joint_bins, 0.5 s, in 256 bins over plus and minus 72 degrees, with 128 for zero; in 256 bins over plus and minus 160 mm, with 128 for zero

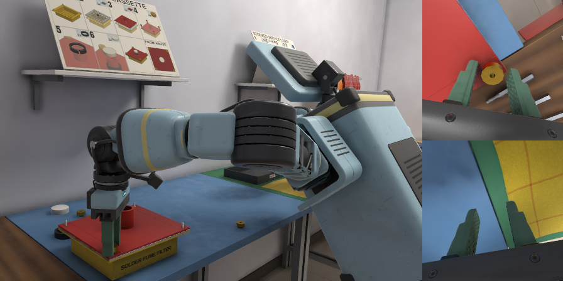R joints 132 51 -87 130 -80 94 -96, 397 -199 91, 0 -1 -100, -9 -100 1, 35. L joints 81 118 -56 105 106 -80 -146, 292 634 90, 0 1 -100, -68 73 1, 38. Torso joints 304. Base. Camera -293 997 410, 66 -74 -15, -74 -67 4

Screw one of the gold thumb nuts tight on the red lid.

128 128 128 128 128 128 128 82 117 131 132 127 133 133 220 89 128 128 128 128
